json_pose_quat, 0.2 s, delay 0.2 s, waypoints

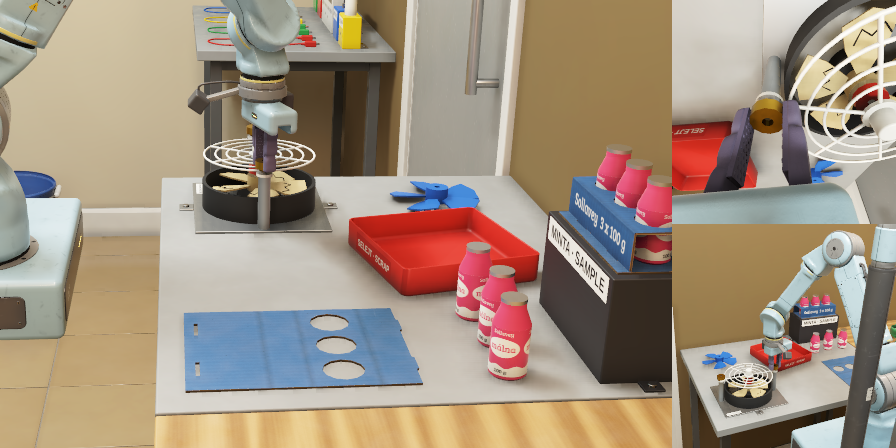R 443 164 107, -1 0 -100, -33 94 0, 25. Base. Camera 319 -1387 572, 14 93 -34, 99 -14 4
{"arm": {"position": [0.443, 0.164, 0.107], "rotation": [0.003, 0.166, -0.986, 0.000], "gripper": 0.025}, "base": [0.000, 0.000, 0.000]}

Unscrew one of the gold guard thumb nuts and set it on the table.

{"arm": {"position": [0.436, 0.156, 0.111], "rotation": [-0.001, 0.588, -0.809, -0.003], "gripper": 0.020}}
